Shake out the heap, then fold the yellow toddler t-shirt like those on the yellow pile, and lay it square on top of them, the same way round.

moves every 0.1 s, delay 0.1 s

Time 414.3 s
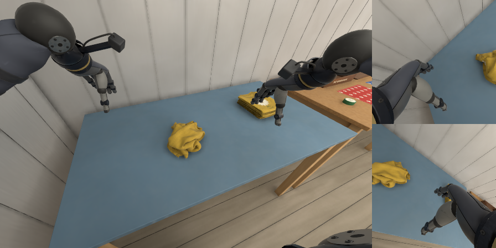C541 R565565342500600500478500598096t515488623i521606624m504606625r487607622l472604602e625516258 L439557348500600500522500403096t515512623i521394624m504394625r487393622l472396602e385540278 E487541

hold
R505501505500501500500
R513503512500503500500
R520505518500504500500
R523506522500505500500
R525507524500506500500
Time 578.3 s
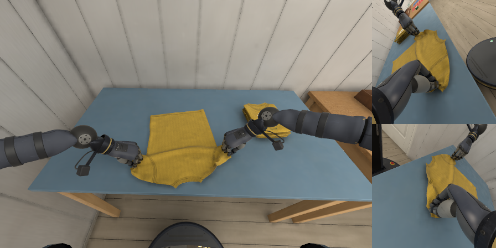C548 R550636329500600500401500483000t514541625i518554626m503552625r488547622l472549610e622556283 L447634315499600500401499486000t512459626i517451625m503449626r487453622l472451609e367557267 E500548

L505486501499499504500
L507486501499500503500
L508486501500500503500
L511486501500500504500
L514485502499500504500
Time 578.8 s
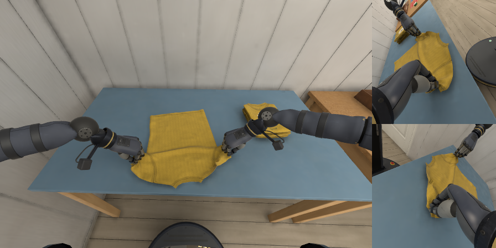C548 R550636329500600500401500483000t514541625i518554626m503552625r488547622l472549610e622556283 L450626315493600499401493485000t512459626i517451625m503449626r487453622l472451609e368554270 E500548

L516486502499500504500e509491519
L517488503500500504500e509490518
L518489503499500503500e513493521
L520490503499500503500e514494522
L521491503500500504500e517492524
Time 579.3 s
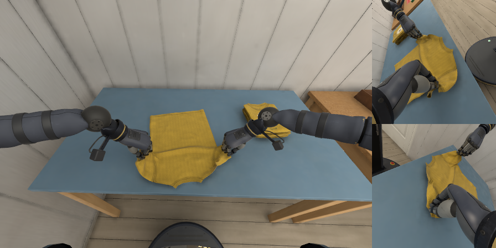C548 R549636329500600500401500483000t514541625i518554626m503552625r488547622l472549610e622556283 L459619317486599498402486485000t512459626i517451625m503449627r487453622l472451609e373550279 E500548

L522492503500500504500
L523494504499500503500
L523495504499500503500
L524497504500500504500
L524499503500500504500
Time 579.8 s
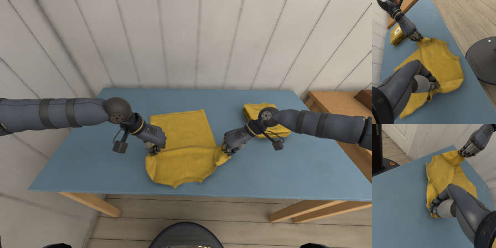C548 R550636329500600500401500483000t514541625i518554626m503552625r488547622l472549610e622556283 L471616319479598497403479486000t512459626i517451625m503449627r487453622l472451609e383547292 E500548

L525500503500500503500
L524500504499500503500
L524501504499500503500e528495520
L524503503500500503500
L523505503500500504500
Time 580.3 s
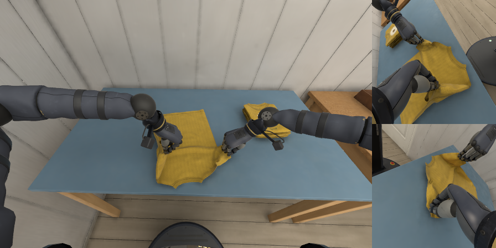C548 R550636329500600500401500483000t514541625i518554626m503552625r488547622l472549610e622556283 L484616320472596496405472486000t512459626i517451625m503449627r487453622l472451609e397545304 E500548

L522506503499500504500
L522507504500500503500
L521509503500500503500
L519511502500500504500
L517511502500500504500
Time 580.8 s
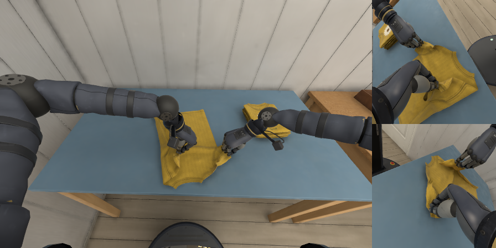C548 R549636329500600500401500483000t514541625i518554626m503552625r488547622l472549610e622556283 L495620322465594495407465486000t512459626i517451625m503449627r487453622l472451609e412546312 E500548

L516512503500500503500e524502508
L515513503499500503500
L512513502499500503500
L509514501500500504500
L507514501500500503500
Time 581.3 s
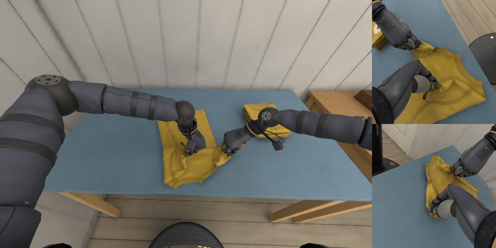C548 R549636329500600500401500483000t514541625i518554626m503552625r488547622l472549610e622556283 L503627323459591494410458487000t512459626i517451625m503449627r487453622l472451609e425548316 E500548

L506514500500500503500
L504514500500500503500
L503513500500500503500
hold
L500502500
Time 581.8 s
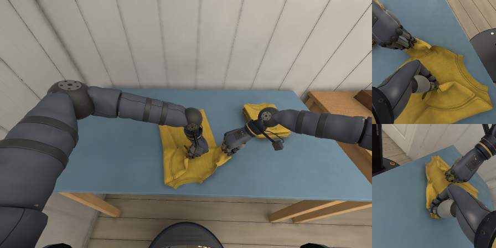C548 R549636329500600500401500483000t514541625i518554626m503552625r488547622l472549610e622556283 L505635323454588493413453487000t512459626i517451625m503449627r487453622l472451609e432552318 E500548

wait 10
L500500500
hold
hold
hold
hold
hold
hold
L503501501
L506502501
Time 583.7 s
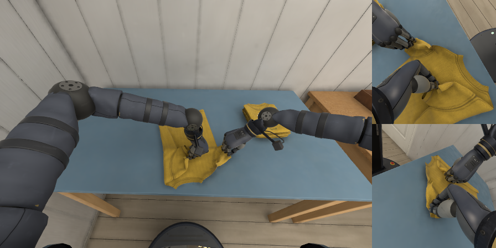C548 R549636329500600500401500483000t514541625i518554626m503552625r488547622l472549610e622556283 L505635324454588493413453487000t512459626i517451625m503449627r487453622l472451609e432552318 E500548

L508502501
L508501501499500500500
L504501501
L501500501
hold
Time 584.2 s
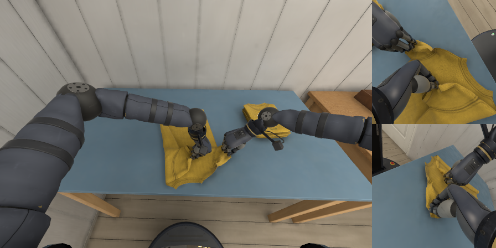C548 R549636329500600500401500483000t514541625i518554626m503552625r488547622l472549610e622556283 L508636324454588492413453487000t512459626i517451625m503449627r487453622l472451609e435554318 E500548

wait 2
Lt505475490i502513495m501507496r500499500l500499500
Lt504488495i503504498m501500497r500493501l499493501
Lt503506499i503490501m501489499r500483502l499487501
Lt502515499i501487500m501485499r500483500l501486500
Lt502517499i501484500m500486499l501487500
Lt501511500m500493500r500494499l501492499
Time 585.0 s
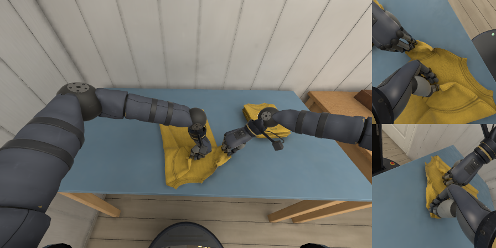C548 R549636329500600500401500483000t514541625i518554626m503552625r488547622l472549610e622556283 L509636324454588493413453487012t515466625i520442625m504437625r487437623l472438610e435554318 E500548

Ll500495500
hold
Ll500499500
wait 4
L505497500501501496500
L509494501502501493500
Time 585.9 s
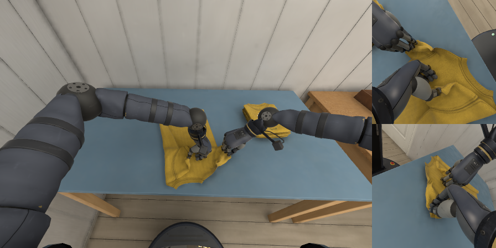C548 R549636329500600500401500483000t514541625i518554626m503552625r488547622l472549610e622556283 L509635324454589493412454487025t515474624i521434625m504433625r487433622l472431609e435554318 E500548

L507490502502500491500
L503488502502500489500e481495498
Re500499500 L500487501502500488500
L498487501502500488500
L498487501502500489500
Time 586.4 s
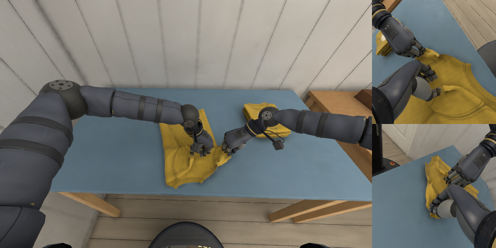C548 R549636329500600500401500483000t514541625i518554626m503552625r488547622l472549610e622556283 L512630325472596497405472487025t515474624i521434625m504433625r487433622l472431609e428553317 E500548

R500501499 L498491499501500491500
L500494500500500495500
L500498500
hold
hold
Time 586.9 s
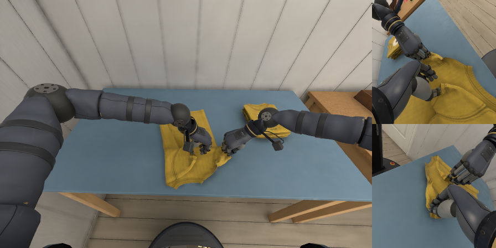C548 R549637328500600500401500483000t514541625i518554626m503552625r488547622l472549610e622556283 L512627326483598498402483486025t515474624i521434625m504433625r487433622l472431609e421553315 E500548

hold
hold
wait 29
R499494500500501499500 L491494503501500498500
R498488500500501498500 L481489506503500496500
R496485499500501497500 L475486508503500495500
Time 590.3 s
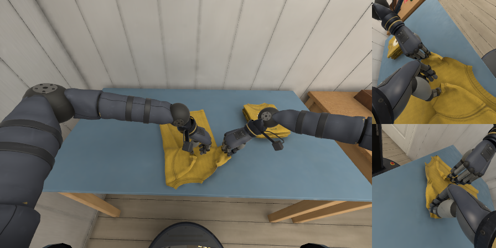C548 R549636328501600500401501484000t514541625i518554626m503552625r488547622l472549610e621555283 L510626326483599498402483486025t515474624i521434625m504433625r487433622l472431609e418553315 E500548

R494486499501501496500 L474485510503500495500
R493486500501501496500 L473485512503500495500
R492486500500501497500 L471486513504500495500
R489485499500500497500e495487506 L470488515504500495500
R486485498501500496500e493485508 L469492517504500495500
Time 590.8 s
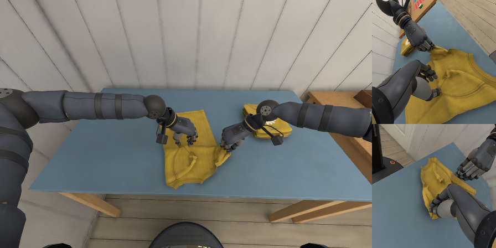C548 R547628328507600501401507486000t514541625i518554626m503552625r488547622l472549610e621551285 L497618332493600505401494486025t515474624i521434625m504433625r487433622l472431609e401551307 E500548

R485487498501500496500e491487509 L468496520504500496500
R483488498500500497500 L469499522503500499500
R482488498500500497500 L469500524503500501500e487502489
R481489498501500496500 L470500525503500501500e488499490
R479491497501500496500 L469501526503500500500
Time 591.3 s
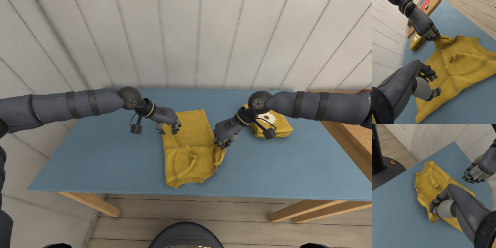C548 R538620327513599502402514486000t514541625i518554626m503552625r488547622l472549610e616543290 L480615344498599512401500485025t515474624i521434625m504433625r487433622l472431609e389553298 E500548

R477492496500500497500 L470501528503500500500
R476492497500500497500 L471501530504500501500
R477495497501500496500 L472502530504500501500
R477497497501500496500 L473502530503500501500
R476498496500500497500e476490515 L474503530503500501500e504503502
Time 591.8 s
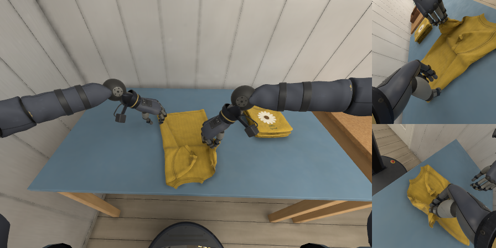C548 R527615326521598503403521486000t514541625i518554626m503552625r488547622l472549610e606537298 L464615360498598518401500486025t515474624i521434625m504433625r487433622l472431609e386555295 E500548

R475499497501500497500 L477503529503500501500
R475500497501500497500 L479503529503500501500
R476501496501500497500 L481504528503500500500
R476502497501500496500 L482504527503500500500
R476504497500500496500e471494512 L485503525
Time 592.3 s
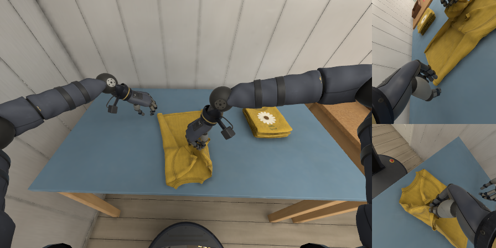C548 R513616324527596504405527486000t514541625i518554627m503552625r488547622l472549610e593534306 L452618376497597523401500486025t515474624i521434625m504433625r487433622l472431609e389559298 E500548

R477506497500500497500 L487503521502500501500
R479507497501500497500 L492502512
R480508497501500497500 L498501504
R481510497501500497500
R482511497501500496500
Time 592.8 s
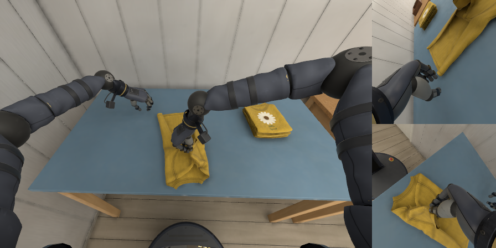C548 R501619323534594505407534487000t514541625i518554627m503552625r488547622l472549610e578533312 L446619385496597526401500486025t515474624i521434625m504433625r487433622l472431609e393561301 E500548

R483512497501500496500
R485513498501500497500
R488513499501500497500e483515505
R490514499500500496500
R492514499500500497500
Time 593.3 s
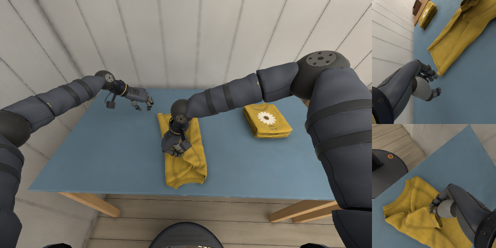C548 R493626322540591506410541487000t514541625i518554627m503552625r488547622l472549610e566537315 L446619385496597526401500486025t515474624i521434625m504433625r487433622l472431609e393561301 E500548

R494514499501500497500
R496513499501500497500
R497512500501500497500e490513502
R498508500
L500500500
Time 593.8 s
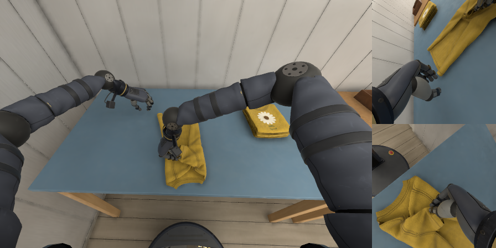C548 R490633322546588506412547488000t514541625i518554627m503552625r488547622l472549610e559543317 L446619385496597526401500486025t515474624i521434625m504433625r487433622l472431609e393561301 E500548

hold
hold
hold
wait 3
R501500498
R502501496
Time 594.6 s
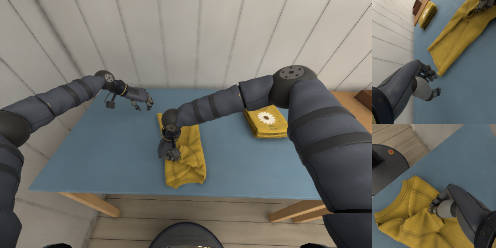C548 R490634322546588507412547488000t514541625i518554627m503552625r488547622l472549610e559544317 L446619385496597526401500486025t515474624i521434625m504433625r487433622l472431609e393561301 E500548

R502502495
R502502495500499499500
hold
R500500499500500500500
hold
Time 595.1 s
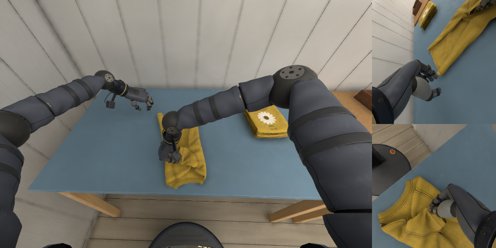C548 R491635320547588507413547487000t514541625i518554627m503552625r488547622l472549610e559544317 L446619385496597526401500486025t515474624i521434625m504433625r487433622l472431609e393561301 E500548

hold
Rt504524490l500501500
Rt503516493i502490496m501499498r499505500l499505500
Rt502499498i503505500m501508500r500510500l499512500
Rt501487499i502509499m501513500r499521502l500518500
Rt500484499i501514499m500514500r500516501
Ri500511499m500509500r500510499
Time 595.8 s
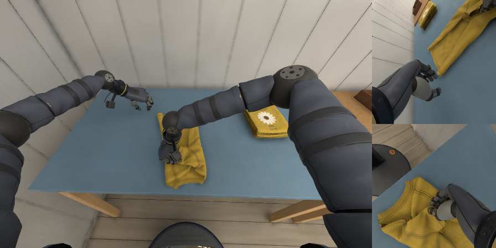C548 R491635320547588507413547487009t515536624i521560626m504561625r487562623l471563610e559544317 L446619385496597526401500486025t515474624i521434625m504433625r487433622l472431609e393561301 E500548

Rt500494500i500505499l501504499
hold
Ri500499500
Rt500502500i500501500r500498500l500498500
Rt500508499i500498500m500499500r500496500l500496500
Rt501514497i500495499m500497499
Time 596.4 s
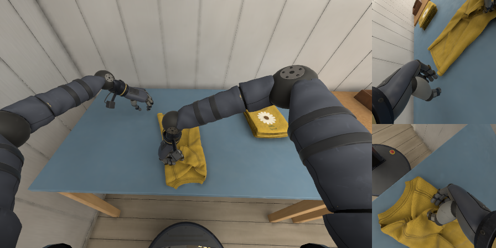C548 R491635320547588507413547487025t515527624i521567625m504567625r487566621l473568609e559544317 L446619385496597526401500486025t515474624i521434625m504433625r487433622l472431609e393561301 E500548

Rt502517495i500492498m500496499
Rt501510497i500495499m500496499r500498500l500498500
Rt500501500i500499500m500498500r500498500
Rt499495502i500502501r500498500l500498500
R498498499499500502500t499492503i500503501m500501501r500498500l500498500
R493495497499500505500
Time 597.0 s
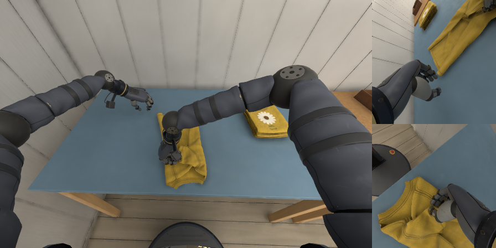C548 R491635320547588507413547487006t516541621i521561624m504563624r487562621l473564609e559544317 L446619385496597526401500486025t515474624i521434625m504433625r487433622l472431609e393561301 E500548

R492492497499500509500t499495502r500498500l500498500
R494489498499500511500t499491502i500504501m500503501r500507500l500507500
R498487499498500512500t500492501i500503501
R500489500498500510500m500503500
hold
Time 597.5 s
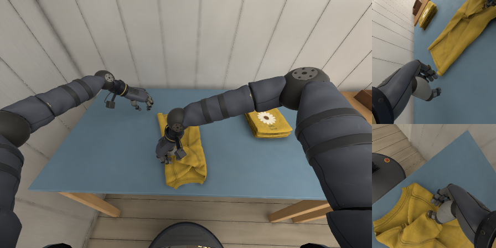C548 R487630319532595505406532486021t515529624i521566625m504566626r487565621l473567609e567545316 L446619385496597526401500486025t515474624i521434625m504433625r487433622l472431609e393561301 E500548

R500499500t500499500
hold
R500497501500500501500
R502490503499500504500
R503483506499500507500
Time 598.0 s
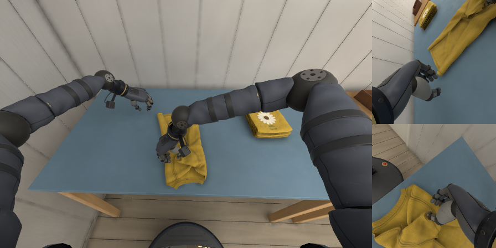C548 R487628319527596504405527486025t515527624i521567626m504567625r487568621l473569609e570545316 L446619385496597526401500486025t515474624i521434625m504433625r487433622l472431609e393561301 E500548

R504481510499500509500
R505482512499500509500
R507487515500500507500
R510490518501500505500
R516491522502500504500
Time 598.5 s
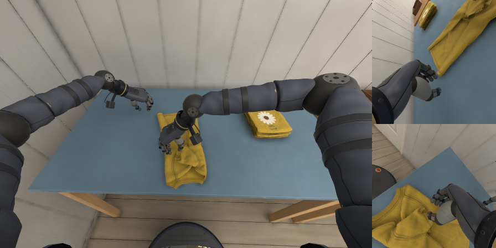C548 R489620325513599503402513486025t515527624i521567626m504567625r487568621l473569609e580547313 L446619385496597526401500486025t515474624i521434625m504433625r487433622l472431609e393561301 E500548

R522492526503500504500e522502492
R527493530504500505500e525503490
R530493533504499505500e523506490
R531495535504499505500
R530496536504500504500
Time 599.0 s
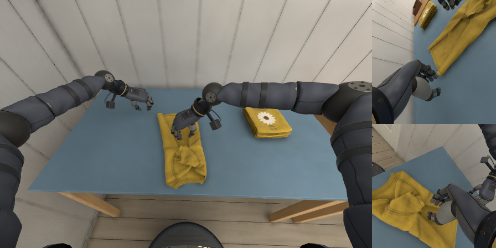C548 R501615340504600509401505486025t515527624i521567626m504567625r487568621l473569609e592549309 L446619385496597526401500486025t515474624i521434625m504433625r487433622l472431609e393561301 E500548

R527498536504500504500
R524499536504500503500
R521501536504500502500e499506500
R519501536505500501500
R517502535506500500500
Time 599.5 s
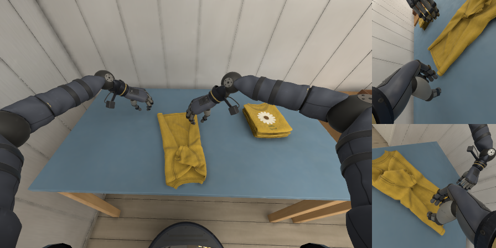C548 R515615360497599516401500485025t515527624i521567626m504567625r487568621l473569609e597556306 L446619385496597526401500486025t515474624i521434625m504433625r487433622l472431609e393561301 E500548

R516504534505500500500
R515502535505500501500
R514504534505500501500
R513504532505500500500
R511505530505500500500
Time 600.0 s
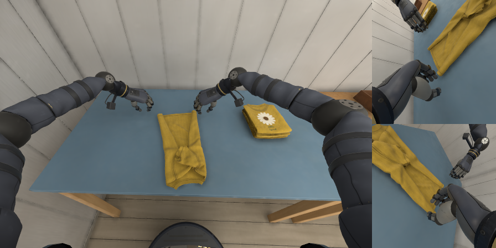C548 R524617379496597525401499485025t515527624i521567626m504567625r487568621l473569609e591561308 L446620385496597526401500486025t515474624i521434625m504433625r487433622l472431609e393562301 E500548

R510505529504500500500
R509505527504501500500
R507505525504501501500
R506505520503500500500
R503503511
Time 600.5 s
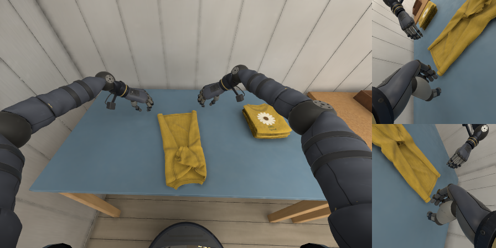C548 R529620395495595532401499486025t515527624i521567626m504567625r487568621l473569609e580564312 L446620385496597526401500486025t515474624i521434625m504433625r487433622l472431609e393562301 E500548

R501500503501500500500
hold
hold
R500500500
Rt500502500i500498500m500499500r500499500l500499500 Lt500498500i500501500m500501500r501503500l500502500
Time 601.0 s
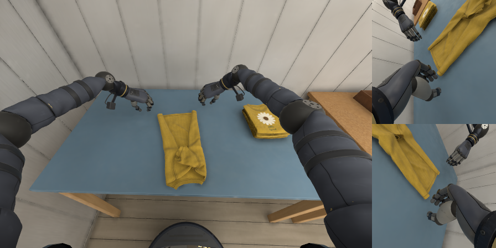C548 R530621398495594534401500485025t515527624i521567626m504567625r487568621l473569609e576565313 L446620385496597526401500486025t515474624i521434625m504433625r487433622l472431609e393562301 E500548

R496500500500502500500t500510500i500494500m500490500r500490500l500490500 L504501502t500494500i500509500m500510500r501506500l500505500
R491500501499504501500 L510503504500499500500i500510500r500506500l500505500
R489502501498506502500t500504500i500494500m500495500r501495500l500495500 L514505505500498499500t500495500i500505500m500505500r500506499l500505500
R487504501498508502500i500498500r501497500l500497500 L515507506500498499500t500495500i500503500m500503500r500505499l500505500
R486506501498509502500t500506498i500495498m500499499 L515509506500498500500t500496500l500505500
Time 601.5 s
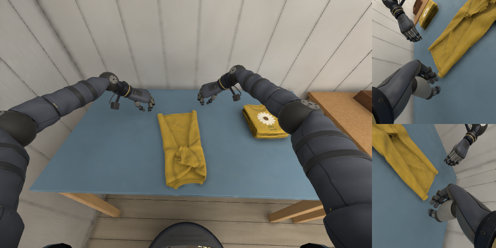C548 R527621398495594533400498491009t515535624i521561626m504558625r487559622l472561609e575565314 L450622387496597526401500485011t515468624i521442625m504442625r487439622l472436609e396563303 E500548

R485507501497509503500t500501500i500499500m500499500 L516510506500497500500t500497499i500502499
R486509501497509503500t501507498i500495499m500498499 L514512505500497499500t499499500i500501500
R487511501498510503500t501512496i500493498m500497499 L513513505501498499500t499499500
R488513501498510502500t500498500i500500501m500500501 L511514504501497499500
R490514500498510502500t500499500i500501500m500500501 L509514502500497499500t500499500
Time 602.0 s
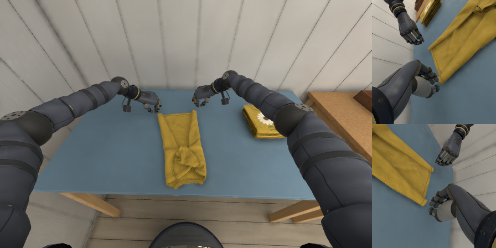C548 R520626399496596529401493509000t516541622i521554624m504557624r488557622l472559609e573568313 L458628390496597525402501480006t515464624i521443625m504443625r488443621l472441609e402566306 E500548

R491515500498508502500t499493503i500502501 L506514501
R493515500498506502500t500501500i500498499m500499499 L505514501
R494517499499504502500t501509497i500495498m500497498 L504514501e506504502
R496519499t500499500i500501500m500499500 L502513500
R497514500i500503501m500501501 L501507500
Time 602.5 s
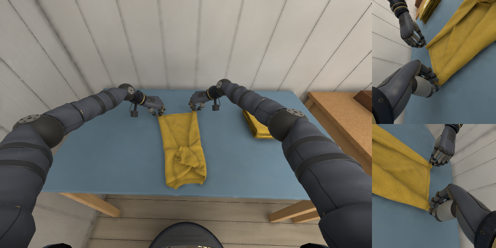C548 R515634398496597525403491522000t515541623i521554624m504556624r488557622l472559609e571573313 L461636391496597525403502478005t515463624i521443625m504443625r488443621l472441609e406570307 E500548

hold
L500500500
Rt500499501
hold
Ri500501501
L501500500
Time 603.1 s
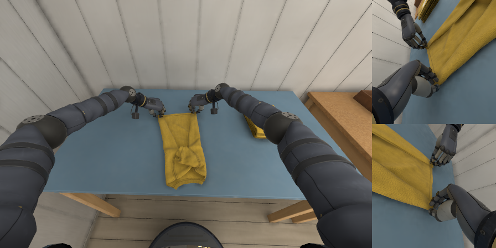C548 R514638399496597526403490523005t515537625i521556625m504557625r488557622l472559609e568575313 L461638391496597525403502478005t515463624i521444625m504443625r488443621l472441609e406571307 E500548

R498500499 L502500500
R496500499 L504500501
R495500499 L505500501
R495500499 L506500501
R494500499 L506500501
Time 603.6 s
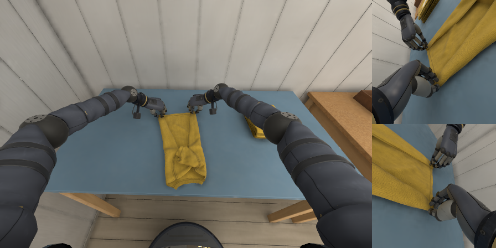C548 R513638398496597526403490523005t515537625i521557626m504557625r488557622l472559609e568575313 L463638391496597525403502478005t515463624i521444625m504443625r488443621l472441609e407571308 E500548

R494500499i500500499 L507500501
R494500499 L507500501500499500500
R494500498 L506500501
R493500498e497496502 L506500500
R494500499 L506500500
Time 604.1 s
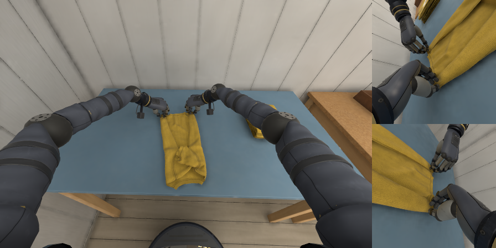C548 R509638397496597526403490523005t515537625i521556625m504557625r488557622l472559609e567575313 L467638391496597525403502477005t515463624i521444625m504443625r488443621l472441609e410571309 E500548

R495500499 L505500501
R497501499 L504500501
hold
hold
hold
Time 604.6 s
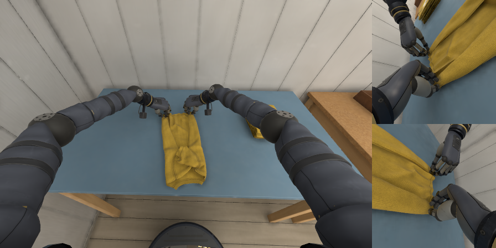C548 R507638397496597526403490523005t515537625i521557625m504557625r488557622l472559609e566574313 L469638392496597525403502477005t515463624i521444625m504443625r488443621l472441609e411571309 E500548

R502500500 L497500499
R505500501 L494500499
R507500501 L492500499
R508500501500500499500 L492500498
R509500501 L491500498501500500500
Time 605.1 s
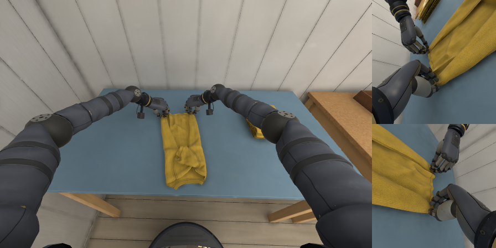C548 R510638398496597526403490523005t515537625i521557625m504557625r488557622l472559609e567574313 L466638391496597525403502477005t515463624i521444625m504443625r488443621l472441609e410571309 E500548

R509499502 L490500498
R509499501 L491501498
R508500501 L492501498
R508501501 L492500499
R506500501 L494500499
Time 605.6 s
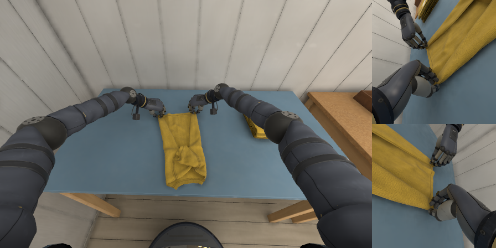C548 R514638398497597526403491523005t515537625i521557625m504557625r488557622l472559609e569574313 L461638391496596526403502477005t515463624i521443625m504443625r488443621l472441609e406572307 E500548

L497500499
hold
R500500500
hold
R500499500t500496500i500504501m500504500r500504500l500505500 L500499500t500504500i500496500m500496500r500496500l500496500
R500494500t500488500i500513501m500512500r500509500l500511500 L500494500t500512500i500487500m500487500r500487500l501490500
R501489500500500501500t500480500i500520500m500517500r500515500l500518501 L500489501499501500500t500520500i500480500m500480500r500481501l501485501
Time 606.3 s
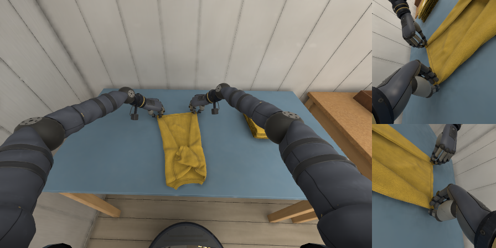C548 R516638398497597526403491523009t515535625i521559625m504559625r488559622l472561609e569574313 L460638390496596526403502477009t515465624i521442625m504441625r488441621l472439609e405572306 E500548

R500487499t500482500i500518500m500515500r500519500l500516500 L501486501t500519500i500481500m500482500l500486501
R498487499m500512500l500512500 L503487501t500512500i500489500r500489500l500487500e500489503
R494489499 L506488501l500491499e501491503
R491491499 L508491501l500495499e503494503
R493495499 L506495500
